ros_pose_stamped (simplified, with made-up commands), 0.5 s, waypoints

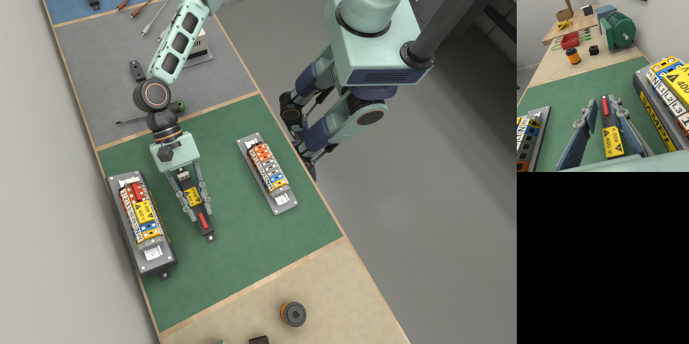R 483 449 72, -29 74 -61, 93 36 0, 27. Base. Camera 422 662 803, -12 -38 -92, -99 9 9
pose: {position: {x: 0.4830, y: 0.4488, z: 0.0720}, orientation: {x: -0.507, y: -0.740, z: -0.250, w: 0.366}}
gripper: {position: 0.0268}
base: {forward: 0.0000, left: 0.0000, turn_left: 0.000}

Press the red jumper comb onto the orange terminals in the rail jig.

pose: {position: {x: 0.4804, y: 0.4541, z: 0.0556}, orientation: {x: -0.507, y: -0.740, z: -0.251, w: 0.364}}
